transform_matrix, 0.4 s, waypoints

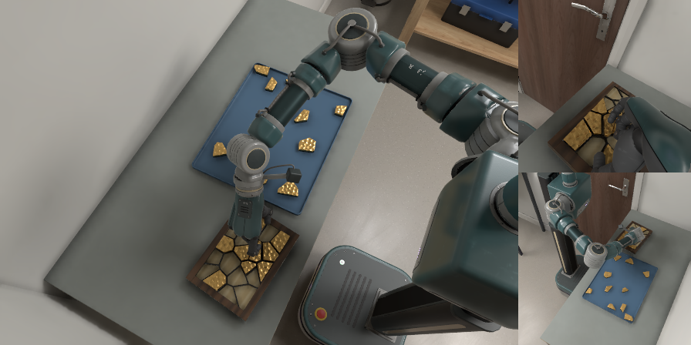R 389 99 910, -30 -4 -95, -13 99 0, 32, tips 16 15 108, 16 79 108, 7 44 68, -10 41 60, -22 41 54. Base. Camera 299 309 1759, 19 -38 -91, -89 -45 0
matrix: -0.944 -0.135 -0.301 0.389 -0.130 0.991 -0.037 0.099 0.303 0.004 -0.953 0.910; gripper: 0.032; thumb: 0.016 0.015 0.108; index: 0.016 0.079 0.108; middle: 0.007 0.044 0.068; ring: -0.010 0.041 0.060; little: -0.022 0.041 0.054
base: 0.000 0.000 0.000

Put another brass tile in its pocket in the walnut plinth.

matrix: -0.967 -0.249 -0.054 0.389 -0.249 0.969 -0.010 -0.029 0.055 0.004 -0.998 0.900; gripper: 0.030; thumb: 0.015 0.015 0.107; index: 0.016 0.078 0.107; middle: 0.007 0.044 0.073; ring: -0.010 0.041 0.064; little: -0.021 0.039 0.058
